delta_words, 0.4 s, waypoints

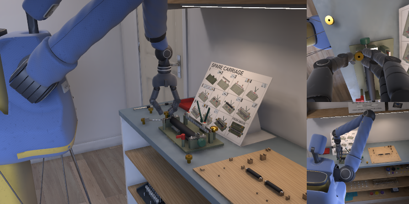R 32 502 1460, 0 100 1, 99 0 12, 21, tips 0 -23 177, 15 22 178, -15 20 178. Base. Camera 597, -1 30 95, 100 5 0

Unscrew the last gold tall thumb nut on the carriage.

R up 2 away 1 cw 20 open 2t500500500i500501500m500502500
